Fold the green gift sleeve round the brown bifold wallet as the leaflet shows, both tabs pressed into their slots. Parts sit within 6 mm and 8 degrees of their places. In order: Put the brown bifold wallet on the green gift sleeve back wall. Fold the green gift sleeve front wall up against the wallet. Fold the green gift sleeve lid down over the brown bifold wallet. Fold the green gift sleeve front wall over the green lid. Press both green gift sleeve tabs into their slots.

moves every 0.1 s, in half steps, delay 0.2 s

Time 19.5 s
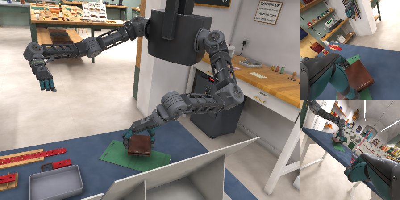C526 R395619481518596480559473424000t535565602i521542563m506541564r490538559e420584580 L500633423500600500599500490082t515501625i521405625m504404625r487404622e593594470

L452524494500516500500
L460526496
L470522497
L484512496
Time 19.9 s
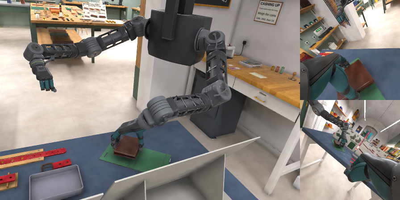C526 R395619481518596480559473424000t535565602i521542563m506541564r490538559e420584580 L490636422500600500596500472082t515501625i521405625m504404625r487404622e579592469

hold
hold
hold
L499500501
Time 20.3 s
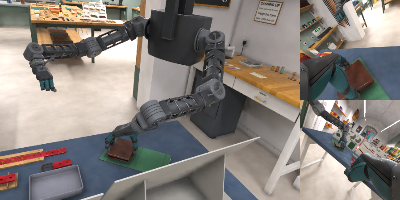C526 R395619481518596480559473424000t535565602i521542563m506541564r490538559e420584580 L487638421500600500596500473082t515501625i521405625m504404625r487404622e577592470

L494502500500502500500
L493506499
L493506499i499510501m501505500r501502500
L497508500
L500508500
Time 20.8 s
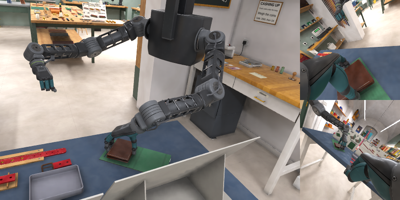C526 R395619481518596480559473424000t535565602i521542563m506541564r490538559e420584580 L485639421500600500596500472082t515501625i521405625m504404625r487404622e575591470

L500510500
L500510500
L500500500
hold
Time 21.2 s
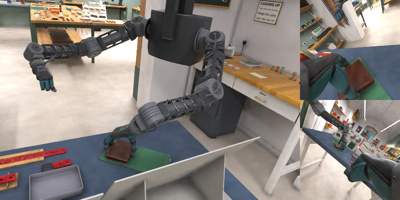C526 R395619481518596480559473424000t535565602i521542563m506541564r490538559e420584580 L485641421499600500596501472082t516501625i521405625m505404625r488404622e575592470

hold
hold
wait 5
L500502506499496499500
L503502511499490499500
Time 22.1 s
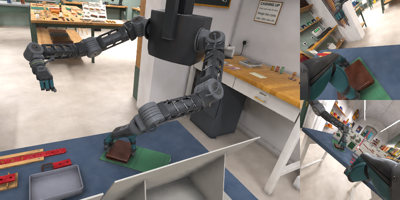C526 R395619481518596480559473424000t535565602i521542563m506541564r490538559e420584580 L485640421500600500596500472082t516501625i521405625m505404625r488404622e575592470

R500500500 L508504521500480500500
L510504531501474499500
L512504535501470499500
L512504535500470500500
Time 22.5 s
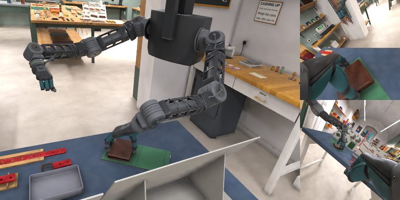C526 R395619481518596480559473424000t535565602i521542563m506541564r490538559e420584579 L486640425500600500599500485082t515501625i521405625m504404625r488404622e582596471

L513504533500470500500
L514504535500470500500
L514504535500470500500
L516504533501472499500
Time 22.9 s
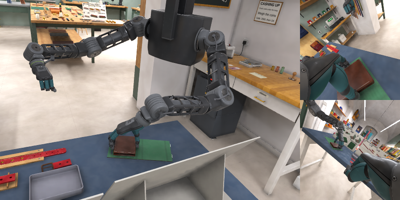C526 R395619481518596480559473424000t535565602i521542563m506541564r490538559e420584579 L489641432500600499600500508082t515501625i521405625m504404625r488404622e592600474

L513504528501476499500
L511504521500482500500
L506504511
L503504506501498499500
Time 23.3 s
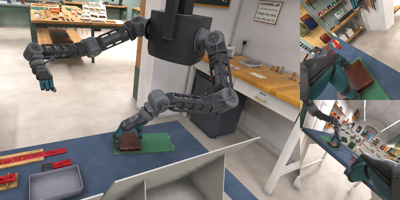C526 R395619481518596480559473424000t535565602i521542563m506541564r490538559e420584579 L491641438500600500597500524082t515501625i521405625m504404625r488404622e597603476

hold
hold
L501504501t501488501i500508501m500504500r500502500
L500502500t500496500i500503500m500501500r500501500
Lt500501500i500499500m500499500r500499500
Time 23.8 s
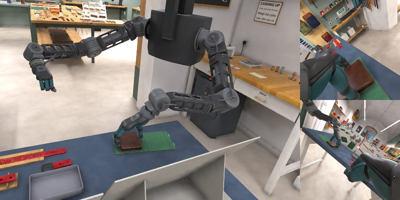C526 R395619481518596480559473424000t535565602i521542563m506541564r490538559e420584579 L492641438500600500596500526083t515502625i521404625m504404625r488404622e599603477

L500500500t500503500i500497500m500497500r500497500
L500488500t500504500i500496500m500495500r500495500
L500476500t500508498i500492499m500490500r500490500
L500468500t500507499i500493499m500492500r500492500
L500464500m500496500
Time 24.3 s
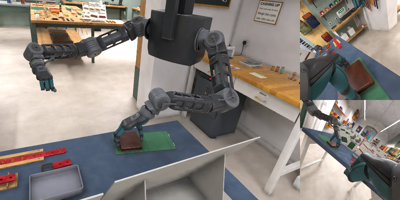C526 R395619481518596480559473424000t535565602i521542563m506541564r490538559e420584579 L492638439500600500597500526094t515507624i521398625m504398625r488397622e598603476

L499454499
L499444499
L500446500
L500454500
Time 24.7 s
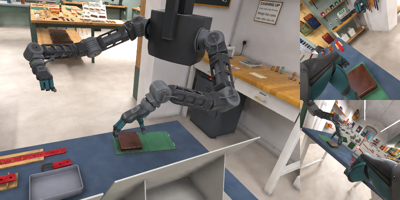C526 R395619481518596480559473424000t535565602i521542563m506541564r490538559e420584579 L492629438500600500597500526096t515512623i521394624m504393625r488393622e598600474

L500474500
hold
hold
hold
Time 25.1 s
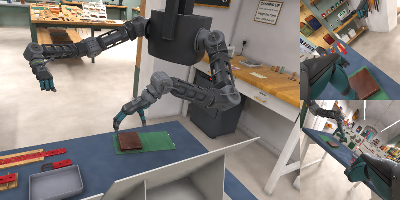C526 R395619481518596480559473424000t535565602i521542563m506541564r490538559e420584579 L492622439500600500597500526096t515512623i521394624m504393625r488393622e597598473

Lt505497501i500498499
Lt531479502i501491496m500492499r499497499
L500500500t556449491i503475486m500479495r498488495
Lt553422470i505466476m500465486r497476488
Lt518412454i505472477m500469484r496473484
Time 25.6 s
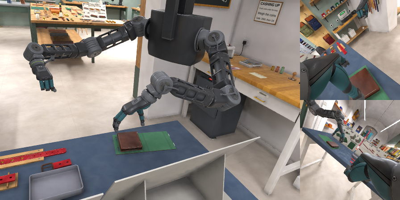C526 R395619481518596480559473424000t535565602i521542563m506541564r490538559e420584579 L492622439500600500597500526093t548492624i522385620m504384624r487388620e597598473

Lt486432460m500480487r497477482
Lm500488489r498487488
Lt486487493i500500499m500495495
Lt494502505i501503503m500522515r500508507
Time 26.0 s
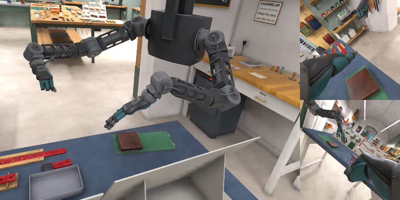C526 R395619481518596480559473424000t535565602i521542563m506541564r490538559e420584579 L492622439500600500597500526030t563401576i527360601m504351606r483358600e597598473

Lt493511513i502516513m501580518r503551523
Lt486518516i503519514m501606478r506595500
Lt478519512i502521512m501578441r507591452
Lt483512506i501512505r505551442
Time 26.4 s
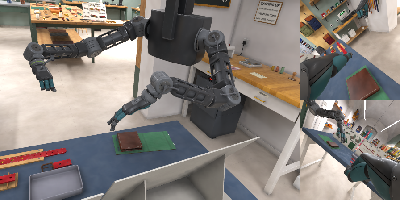C526 R395619481518596480559473424000t535565602i521542563m506541564r490538559e420584579 L492622439500600500597500526000t551408588i528377616m505430619r485413620e597598473

Lt490507502i500505501
Li500500499m500500494
Lt499502501i500497498r500499495
Lt500501500i500497498r500498496 B499500504
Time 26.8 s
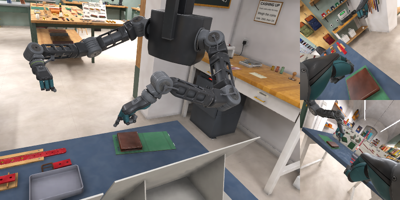C526 R395619481518596480559473424000t535565602i521542563m506541564r490538559e420584579 L492622438500600500597500526000t533421594i528393624m505460565r490464563e597598473

Lt499501500i501496497 B499500515
L503500500t500501500i501496497 B500500531
Li501496497 B501500546
B501500558
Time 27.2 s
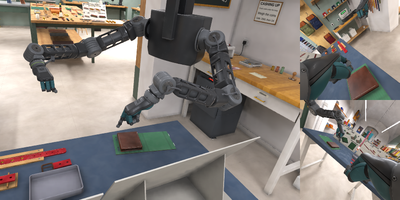C526 R400619475519596481562473426000t535565602i521542563m506541564r490538559e420584574 L498622437500600500595500530000t532422594i528394624m505460564r490462559e602598476

B500500566
Lt500499500 B499500569
B500500568
B500500563
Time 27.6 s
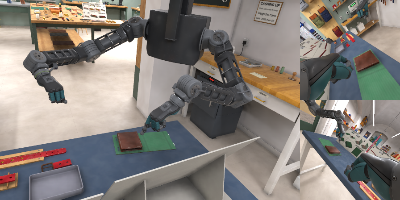C526 R423619449523596485575473440000t535565602i521542563m506541564r490538559e424584550 L527622430500600500588500548000t533422595i529394624m505460564r490462559e621598488

B500500553
B500500540
B500500526
hold
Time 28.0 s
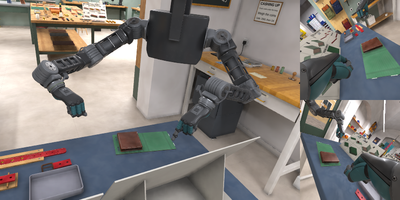C526 R445619432524596489583473452000t535565602i521542563m506541564r490538559e430584534 L551622429500600500579500561000t533422595i529394624m505460564r490462559e633598499

hold
hold
hold
hold
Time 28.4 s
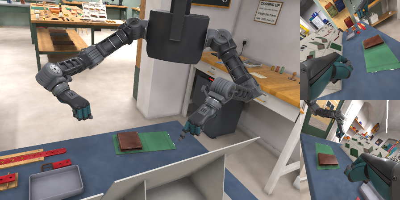C526 R449619429525596489585473454000t535565602i521542563m506541564r490538559e432584529 L555622429500600500578500563000t533422595i529394624m505460564r490462559e637598504

hold
hold
R525508507 L498508520498494501500
R549518513 L499516542496488500500
R573528523 L500526565493482499500
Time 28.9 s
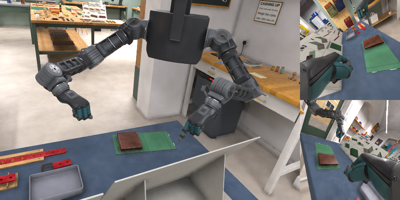C526 R449619429525596489585473454000t535565602i521542563m506541564r490538559e432584529 L555622429500600500578500563000t533422595i529394624m505460564r490462559e637598504

R587532523500502500500 L496530576491480500500
R593532523 L496532580490478502500
R594532525 L496532580492478501500
R596534524 L496534580491478500500
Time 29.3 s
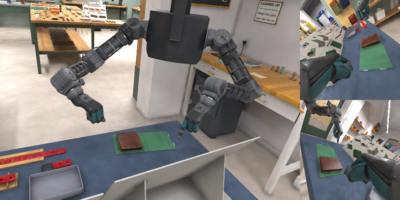C526 R466625434524596489584473453000t535565602i521542563m506541564r490538559e432594536 L554628444501600494568504574000t533422595i529394624m505460564r490462559e644604515

R593534523 L494534577491478500500
R581534521e512524512 L497534563494482501500
R567538519500502500500e511520510 L498536545496488500500
R539544509e513518510 L499538522
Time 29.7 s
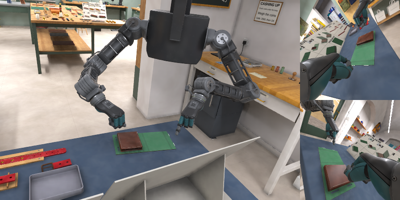C526 R486632439524596489584473453000t535565602i521542563m506541564r490538559e435601540 L553635460501599488554510583000t533422595i529394624m505460564r490462559e647610526

R514544503 L499538507
R503530501 L500524500500500500500
hold
hold
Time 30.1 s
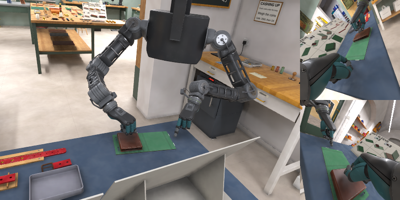C526 R493641441524596489584473452000t535565602i521542563m506541564r490538559e437603541 L553642464502599486551511585000t533422595i529394624m505460564r490462559e647612530

hold
R502504499500498500500 L499502498
R506512499500496500500 L499506498
R508514499500496500500 L500508500500498500500
R506512499 L500510500i500496497
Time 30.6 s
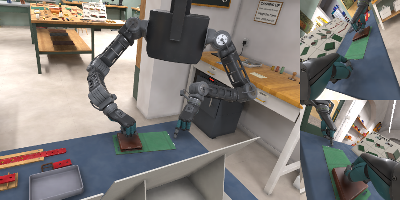C526 R494642441524596489584473453000t535565602i521542563m506541564r490538559e438604541 L553643464502599486551511585000t533422595i529394624m505460564r490462559e647612530

R502510499 Li500496497
R500510500 Li500496496
R500510500 L501508502
Li501497496
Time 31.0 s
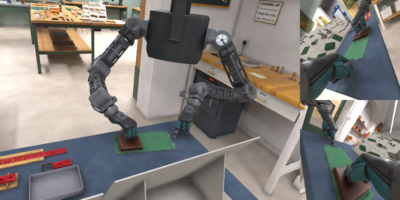C526 R495644441525596489585473455000t535566601i521542563m506541564r490538559e439604541 L553644464501599485550512586000t533422595i528393624m505460564r490462559e647613531

R501508502 Li501498497
Rt498498502 Li501497497
L500502500i501495497
Li500501501
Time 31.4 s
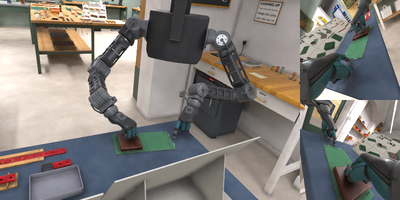C526 R495644441525596489585473455000t535566601i521542563m506541564r490538559e439605540 L553645464502599486550511586000t533422595i529389619m505460564r490462559e647613531

Rt498498502 Li500499501
Li500500502
Rt498497502 Li499504504
Rt498497503 L503502501i499506504
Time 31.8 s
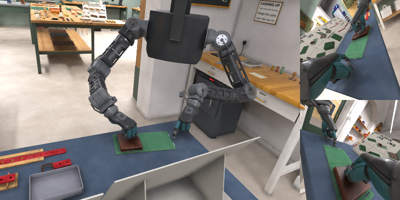C526 R495644441525596489585473455000t535566601i521542563m506541564r490538559e439605540 L553645464502599486550511586000t533422595i529386618m505460564r490462559e647613531

L503506501i500505502
Li500504502
R499508503 Li499505502
Li499507503
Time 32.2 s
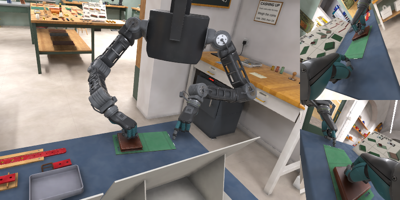C526 R495644441525596489585473455000t535566601i521542563m506541564r490538559e439605540 L553645464501599485550512586000t533422595i529387620m505460564r490462559e647613531

hold
Rt498497503 Li499508502
hold
Li499507502
L497506503i499507503
R497512503 L489502500i499508503
L484502498
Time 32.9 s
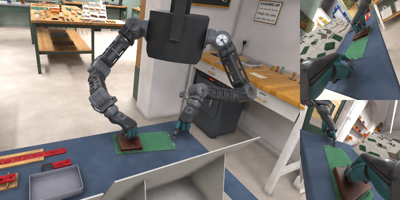C526 R495644441525596489585473455000t534566602i521542563m506541564r490538559e439605541 L553645464501599485550512586000t533422595i529389620m505460564r490462559e647613531

L484504498
L487506501i502503501
L492506501
L495506502502500499500i502502501
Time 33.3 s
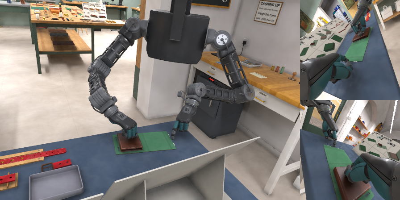C526 R495644441525596489585473455000t534566601i521542563m506541564r490538559e439605541 L550644463501599485550512586000t533422595i527394622m505460564r490462559e643614529

L497504503501500502500i503500500
Rt498496503 L497500503
L499496503
L501496502502502499500i503498499
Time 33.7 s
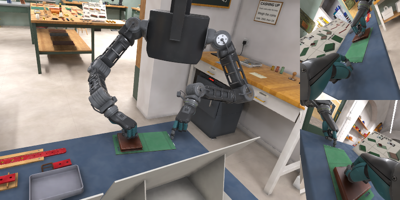C526 R495644441525596489585473454000t534566601i521542563m506541564r490538559e439605541 L549644463500599485549513586000t533422595i527395623m505460564r490462559e643615530

Rt499496504 L506498504i503497499
L513498505i502496499
L518498505i501496499
R499512503 L515504504i499498499
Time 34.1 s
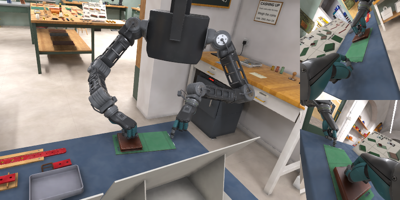C526 R495644441525596489585473454000t534566601i521542563m506541564r490538559e439605541 L550643463500599486550512586000t533422595i530393622m505460564r490462559e644614530

L506510504
Rt499495503 L501512502i498500500
L496508500i499500500
L496506500501500502500
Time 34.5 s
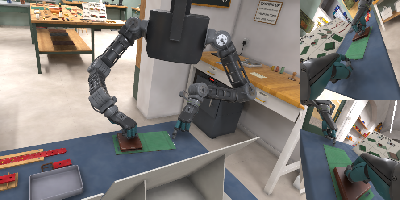C526 R495644441525596489585473454000t534566602i521542563m506541564r490538559e439605541 L552645464500599485550512586000t533422595i529390621m505460564r490462559e647613531

L493506499501500502500
L490506498501500502500
Rt499496504 L488506499
L491506500499502507500
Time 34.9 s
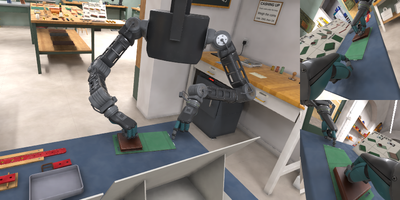C526 R495644441525596489585473454000t534565601i521542563m506541564r490538559e439605541 L551645463498599485550514586000t533422595i528390621m505460564r490462559e646614531

L496506500495504518500
L500506500494504527500
Rt499496504 L500502500493506534500i503498499
L497496499492506536500i504497499
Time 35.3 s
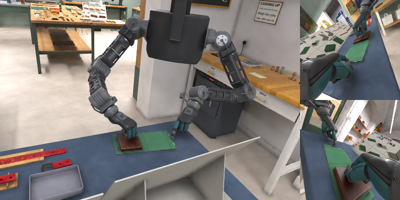C526 R495644441525596489585473454000t534565602i521542563m506541564r490538559e439605541 L550646463486597482549523584000t533422595i527392622m505460564r490462559e649613535

L493492499490506537500
L486490497491506534500
L483490496490506533500i504495499
L481490495492506527500i503496499
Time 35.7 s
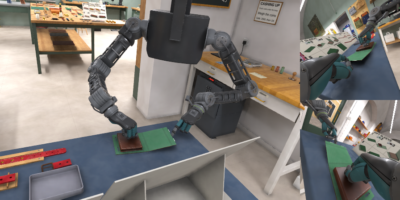C526 R495644441525596489585473454000t534565602i521542563m506541564r490538559e439605541 L548644462461589476544541580000t533422595i528392622m505460564r490462559e654612542

L479490496494504522500i502497499
Rt500496503 L470486491494502520500i501500499
L458480488494504522500i500500499
L460482489496504517500i500499499
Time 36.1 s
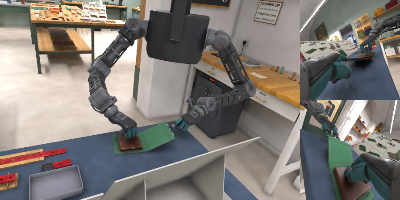C526 R495644441525596489585473454000t534565602i521542563m506541564r490538559e439605541 L542641460444579473537552577000t533422595i531389621m505460564r490462559e651615545

L480490494i499498499
hold
hold
hold
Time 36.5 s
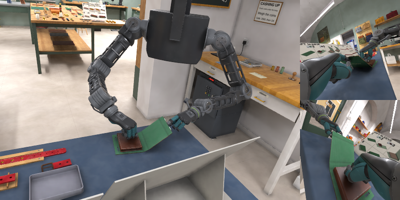C526 R495644440525596489585473454000t534565602i521542563m506541564r490538559e439605541 L536638458438574473534556575000t533422595i530389621m505460564r490462559e648617544

Li499499500
L486498502498500505500
L462494503497500512500
L438484503496502515500
L423468503496502515500
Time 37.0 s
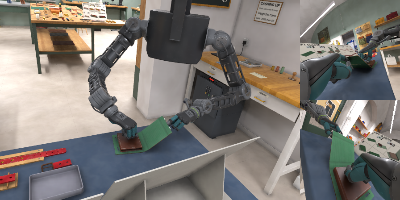C526 R495644440525596489585473454000t534565602i521542563m506541564r490538559e439605541 L534638458436572472533558575000t533422595i528389621m505460564r490462559e646618544

L421458500497502512500
L427462497497502512500i502500500
L438468492497502512500
L444476492496502511500
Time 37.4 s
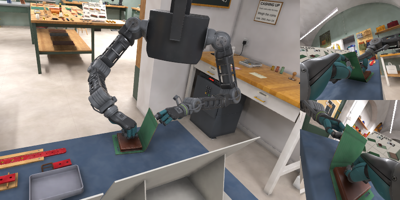C526 R495644441525596489585473454000t534565602i521542563m506541564r490538559e439605540 L518630458429564471527563572000t533422595i528389621m505460564r490462559e633624544

L454484490497502508500
Rt499496503 L461490491499502507500
L468492492
L473496494501500497500
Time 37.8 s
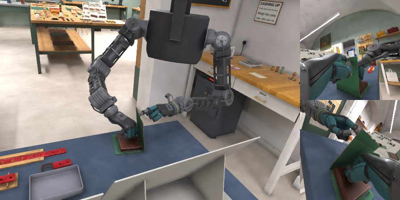C526 R495644440525596489585473454000t534565602i521542563m506541564r490538559e439605540 L506625455424558471524567571000t533422595i529390621m505460564r490462559e622627541

L483498496
R502512504t499495503
Li501499499
Ri500499500
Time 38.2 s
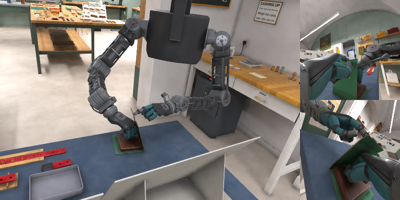C526 R494644440526596489584472454000t535566601i521542563m506541564r490538559e439605541 L502624454424558471523567571000t533422595i529390622m505460564r490462559e616628539

Rt499494505
L498498501502498490500e504496485
L496488502507496475500i501500500
L496484502509496466500
Rt499494506 L496490502511496460500
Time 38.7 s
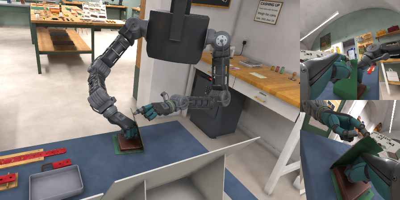C526 R494644440526596489584472454000t535566600i521542563m506541564r490538559e439605541 L502623454427561470525565572000t533422595i529390621m505460564r490462559e616628538

Ri500500501 L495496504513496459500
Rt498494506 L496500502513496459500
Rt498493506 L497502503513496459500
L499504503513496459500
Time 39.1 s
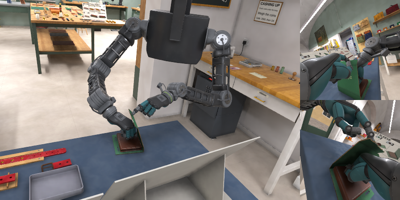C526 R494645440527596490584472454000t535567600i521542564m506541564r490538559e439605541 L502621455449582473539550578000t533422594i529390621m505460564r490462559e613624527

L502504504512494458500e470466437
Rt497493506 L503502503514494457500i500502501e472456427
L503502503515494459500i500502501e471450428
Rt497492506 L503504501514494461500e466454438
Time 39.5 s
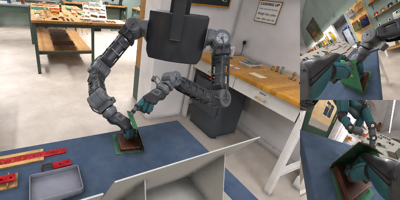C526 R494645440526596490584472454000t535567600i521542564m506541564r490538559e440605541 L503619456474594478547533582000t533422594i530387620m505460564r490462559e607618515

L504508500511496471500i499503502
L504510500510498483500
Li498504502
Li498506503
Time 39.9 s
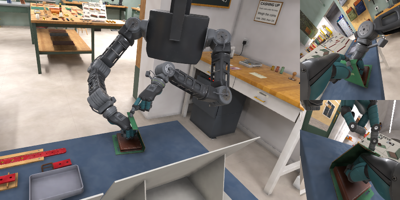C526 R494644440526596490584472454000t534567600i521542564m506541564r490538559e439605541 L503618456491598482550520584000t533422594i530387620m505460564r490462559e602611507

hold
Rt497493506 Li498506502
Li498504502
Li499505502
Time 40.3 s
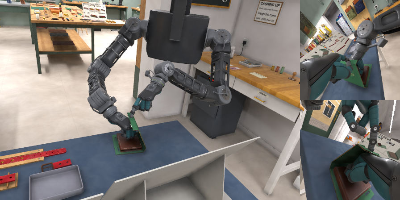C526 R494644440526596490584472454000t534566600i521542564m506541564r490538559e439605540 L503618456491598482550520584000t533422594i529389621m505460564r490462559e602611507

Ri500499500 Li499505502
hold
L505514502505498491500i499504501
Rt498494505 L505516502506498489500
